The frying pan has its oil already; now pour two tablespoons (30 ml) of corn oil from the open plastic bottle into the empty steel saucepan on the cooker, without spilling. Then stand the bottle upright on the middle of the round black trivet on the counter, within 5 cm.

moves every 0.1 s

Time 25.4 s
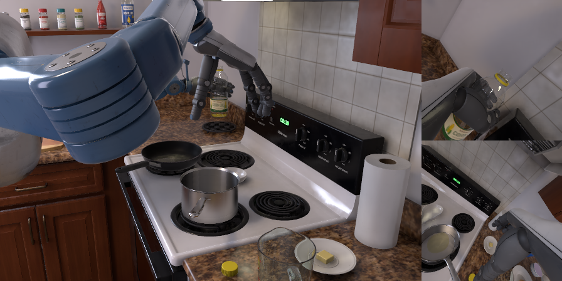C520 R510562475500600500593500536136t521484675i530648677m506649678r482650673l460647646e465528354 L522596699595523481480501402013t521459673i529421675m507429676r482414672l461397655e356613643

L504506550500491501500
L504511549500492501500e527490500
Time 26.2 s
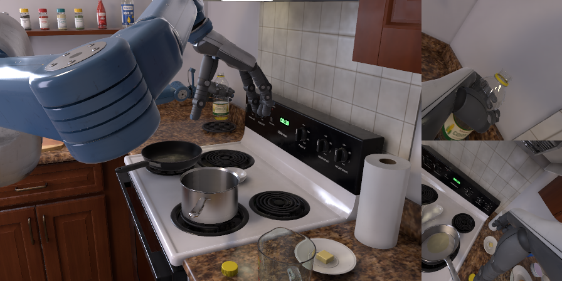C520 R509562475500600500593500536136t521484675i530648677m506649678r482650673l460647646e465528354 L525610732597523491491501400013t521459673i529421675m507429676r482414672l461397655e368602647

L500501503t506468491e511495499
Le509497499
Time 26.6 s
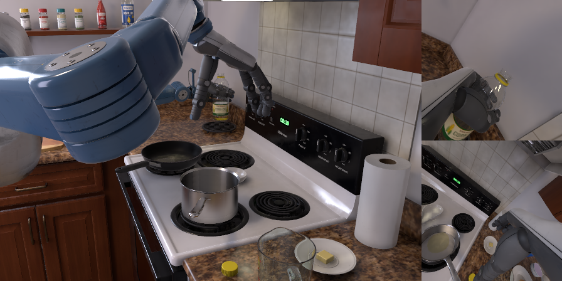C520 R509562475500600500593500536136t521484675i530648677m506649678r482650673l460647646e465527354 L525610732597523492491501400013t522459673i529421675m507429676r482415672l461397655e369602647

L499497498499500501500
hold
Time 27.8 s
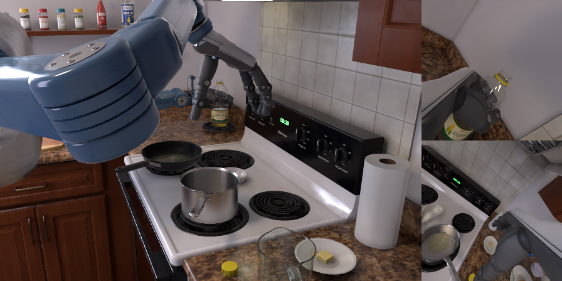C520 R509562475500600500593500536136t521484675i530648677m506649678r482650673l460647646e465527354 L524618733597523492491501400013t522459673i529421675m507429676r482415672l461397655e369603646

hold
L499499499
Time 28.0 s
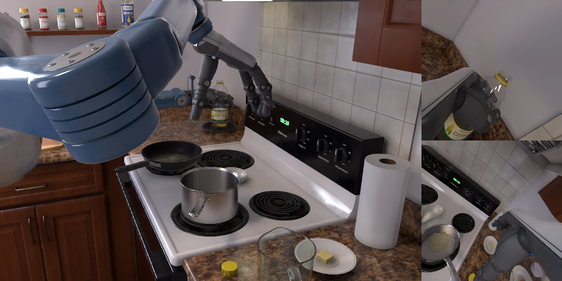C520 R509562475500600500593500536136t521484675i530648677m506649678r482650673l460647646e465527354 L524618733597524492491501400013t522459673i529421675m507429676r482415672l461397655e369603646

L499499499499500501500t504468491i500515495l501503500
hold
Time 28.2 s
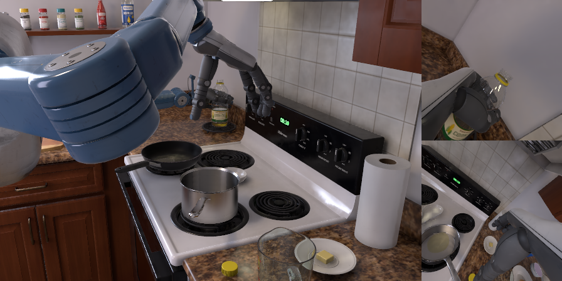C520 R509562475500600500593500536136t521484675i530648677m506649678r482650673l460647646e465527354 L524619733597524491491500400013t522459673i529421675m507429676r482415672l461397655e370603646

hold
L499500498500500500500t502483496i500507498m500504498r500501500l500501500
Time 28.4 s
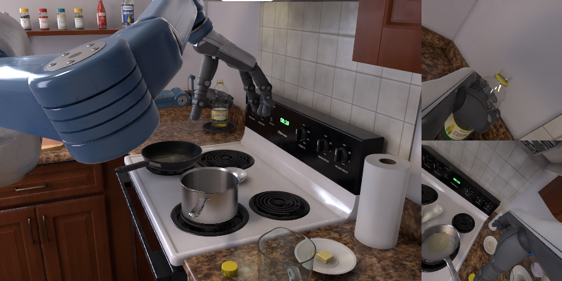C520 R509562475500600500593500536136t521484675i530648677m506649678r482650673l460647646e465527354 L524619733597524491491500400013t522460673i529421675m507429676r482415672l461397655e370603646

Lt500499500i499500500m500501500r500501500l499500500
Lt500500499i500499500m500499500r500499500l500499500
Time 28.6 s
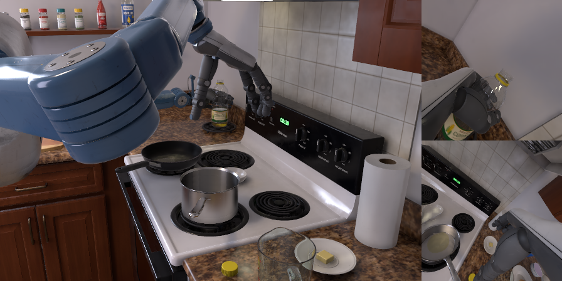C520 R509562475500600500593500536136t521484675i530648677m506649678r482650673l460647646e465527354 L524619733597524491491500400018t522464674i529419675m507429676r482415672l461397655e370603646

L498499499t500499500l500499500
Li500499500m500499500r500498500l500499500
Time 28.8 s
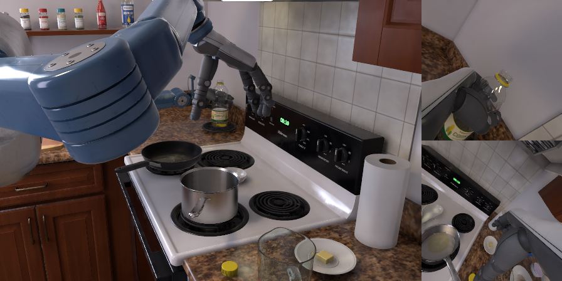C520 R510562475500600500593500536136t521484675i530648677m506649678r482650673l460647646e465527354 L524619733597524491491500400021t522466674i529418675m507428676r482414672l461396655e370603646

Lt501497500m500499500r500498500l500498500
Lt501499500i500495500m500494500r500495500l500495500
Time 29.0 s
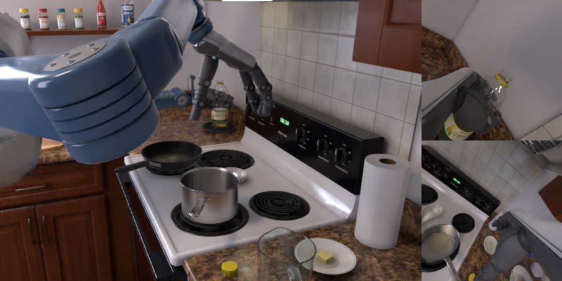C520 R509562475500600500593500536136t521484675i530648677m506649678r482650673l460647646e465527354 L524619733597524491491500400024t522466674i529417676m507426677r482412672l461394655e370603646

Lt500505501i500486501m500488500r500489500l500493500
Lt499512502i500479502m499480500r500486501l500491500
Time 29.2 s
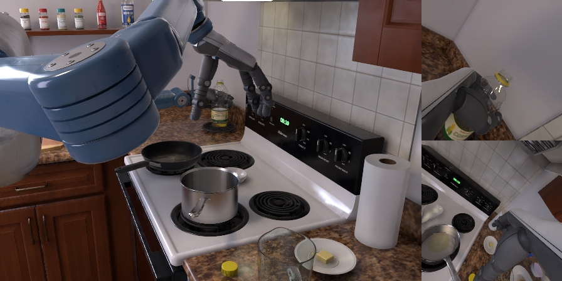C520 R509562475500600500593500536136t521484675i530648677m506649678r482650673l460647646e465527354 L524619733597524492491500400036t522470675i529407676m507418676r482404672l461389655e369603646

Lt499517502i500479502m499482501r500486501l500491500
Lt499519501m499482501r500488500l500490500
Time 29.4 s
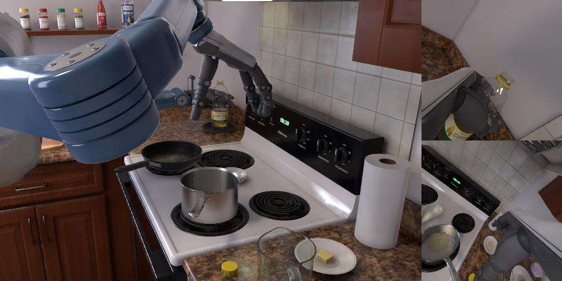C520 R510562475500600500593500536136t521484675i530648677m506649678r482650673l460647646e465527354 L524619733597524492491500400062t521481676i529393678m506405677r482395673l461383655e369603646

Lt500518500i501492500m500480501r500489500l500490500
Lt500510500i500492500m500482501r500489500l501493500
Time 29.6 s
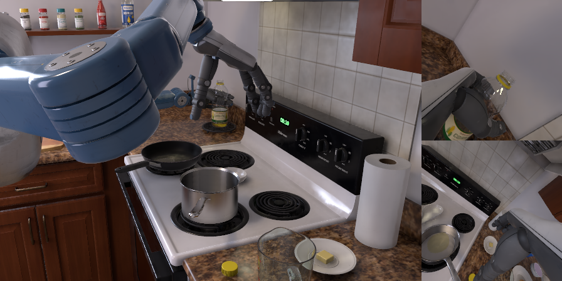C520 R509562475500600500593500536136t521484675i530648677m506649678r482650673l460647646e465527354 L524619733597524491491500400082t521493676i530388678m506391678r482388673l461374655e369603646

Lt500501500m500488500
Lt500496500i500496500l500498499
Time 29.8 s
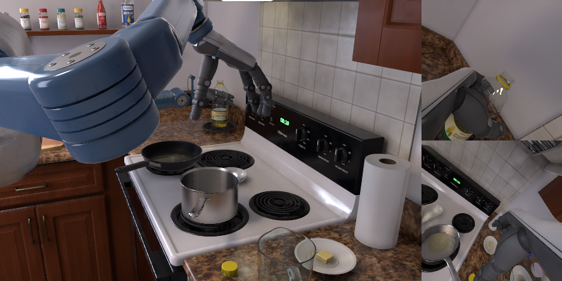C520 R509562475500600500593500536136t521484675i530648677m506649678r482650673l460647646e465527354 L524619733597524491491500400088t521493677i529384678m506384678r482383673l462375656e369603646

Lt500496500l499497499
R499499499 Lt500497500l499498499
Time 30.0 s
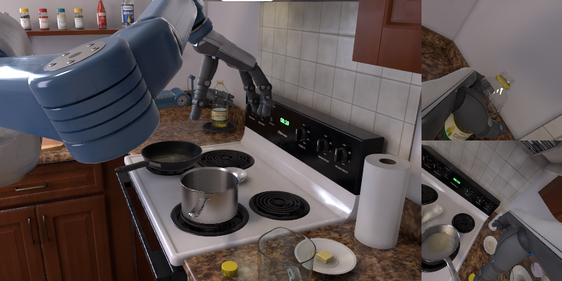C520 R509562475500600500593500536136t521484675i530648677m506649678r482650673l460647646e465527354 L524619733597524491491500400087t521491676i530383678m506383678r482383673l462375656e369603646

Lt500497500
Lt500497500
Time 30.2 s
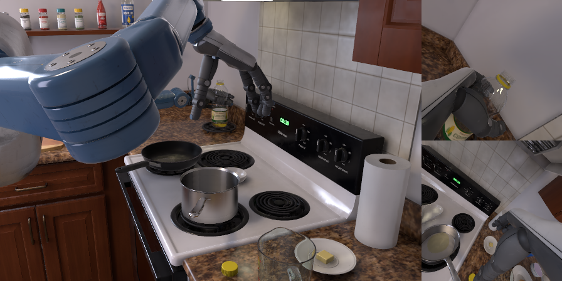C520 R509562475500600500593500536136t521484675i530648677m506649678r482650673l460647646e465527354 L524619733597524491491500400085t522489676i530383678m506383678r482383673l462378656e369603646

Lt500497500l500501500
Lt500497500l498497499
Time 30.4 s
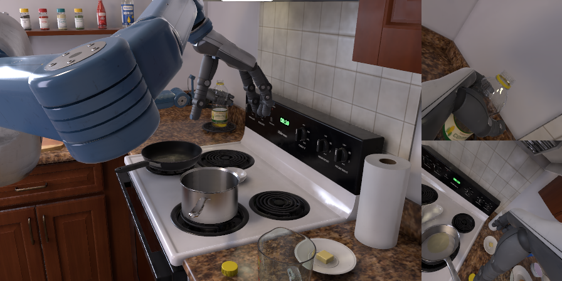C520 R509562475500600500593500535136t521484675i530648677m506649678r482650673l460647646e465527354 L524619733597524491491500400083t522487677i530383678m506383678r482383673l463381657e369603646

Lt500497500l498497498
Lt500503500i500495500m500495500r500495500l499493498
